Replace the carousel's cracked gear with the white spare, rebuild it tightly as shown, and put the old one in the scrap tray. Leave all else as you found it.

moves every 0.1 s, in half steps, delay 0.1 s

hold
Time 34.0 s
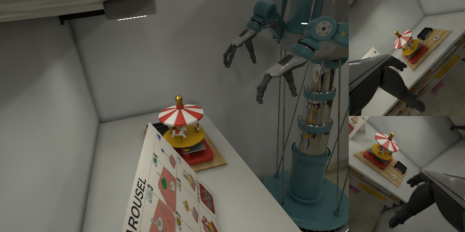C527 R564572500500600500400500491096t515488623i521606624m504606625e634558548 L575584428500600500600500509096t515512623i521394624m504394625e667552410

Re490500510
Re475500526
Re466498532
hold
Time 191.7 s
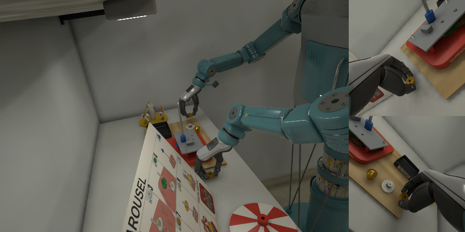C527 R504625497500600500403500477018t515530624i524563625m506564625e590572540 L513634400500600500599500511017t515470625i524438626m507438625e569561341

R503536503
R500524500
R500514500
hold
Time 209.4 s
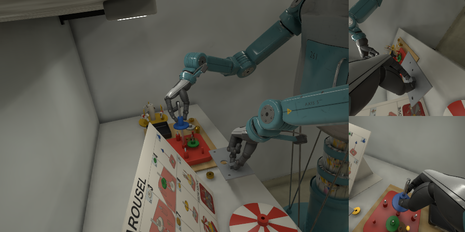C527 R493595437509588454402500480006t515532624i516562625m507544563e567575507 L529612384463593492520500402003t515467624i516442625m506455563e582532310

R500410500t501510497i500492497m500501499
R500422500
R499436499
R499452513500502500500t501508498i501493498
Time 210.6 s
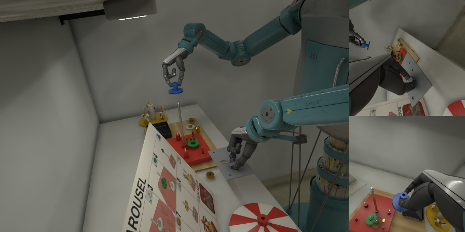C527 R492574463502588453400500495006t515532624i515564625m507544565e570568524 L529612384463593492520500402003t516466624i516442625m506455563e582532310

R498576579500516500500
R497576578501516499500
R497578578501516499500
R498578579500518500500t500504499
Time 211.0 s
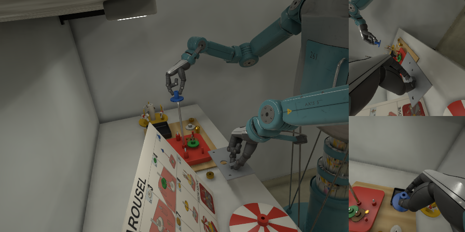C527 R491591483496588453400500509007t515532624i515564625m507544566e581573532 L529612384463593492520500402003t516466624i516442625m506455563e582532310

R498578579500518500500t500505499i501495499
R498576579501516501500
R500576578501516501500t500506499i501494499m499500499
R499576575500516500500t501507498i501493498
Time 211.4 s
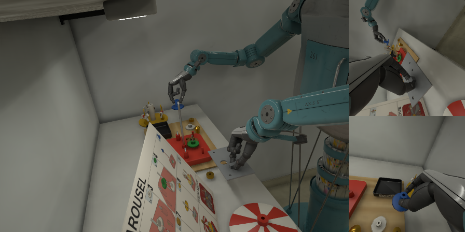C527 R491608500490588454402500521006t515533624i515564625m507544566e589576535 L529612384463593492520500402003t516466624i516442625m506455563e582532310

R498574568500516500500t501508498i501492498m500500498
R499566550500512500500t501509497i501491497
R500556523m500501498
R500540506i501490497
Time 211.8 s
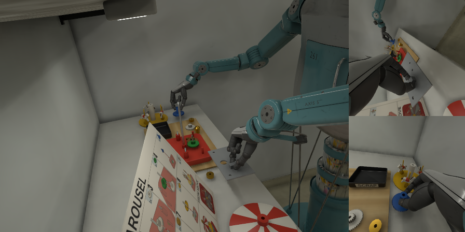C527 R490623514486588455405500531006t516533624i515563625m507544564e593578535 L529612384463593492520500402003t516466624i516442625m506455563e582532310

R500528500t500506498i501494499
R500516500t500503499i501497500m500500501
Rm500499502
Rm500499503
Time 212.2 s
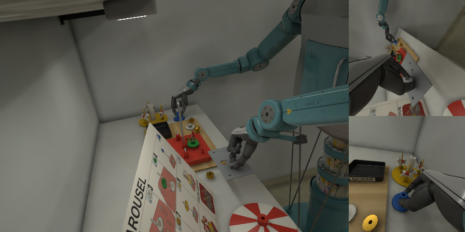C527 R490630514485588455405500531006t515533624i515563625m506545563e593580533 L529612384463593492520500402003t516466624i516442625m506455563e582532310

hold
Lt500493498
Rt500502500i500498500
Rt500499500i499500500m500500499
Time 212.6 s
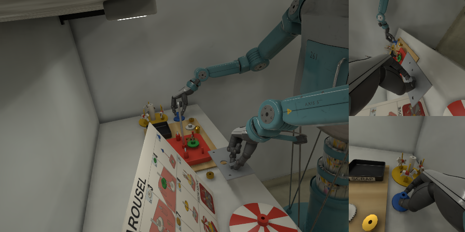C527 R490630514485588455405500531006t515533624i516564626m506544566e593580533 L529612384463593492520500402003t516466624i516442625m506455563e582532310

Ri500501500
Rt500498500i500502500
Rt500498500i500503500
Rt500497500i500503500
Rt500494500i500504500m500500502
Rt500494500
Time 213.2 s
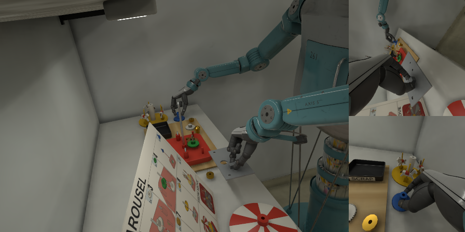C527 R490630514485588455405500531011t515530624i516567626m506544565e593580533 L529612384463593492520500402003t515466624i516442625m506455563e582532310

Rm500499507
Rm500499507
Rm500500503
Rm500500502
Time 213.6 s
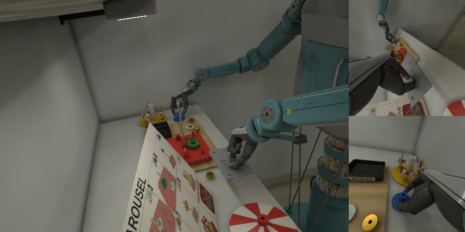C527 R490630514485588455405500531017t515524624i516570626m506543571e593580533 L529612384463593492520500402003t515466624i516442625m506455563e582532310

R501492504m500500502
R504476513m500500502
R507462513m500501502
R510452498
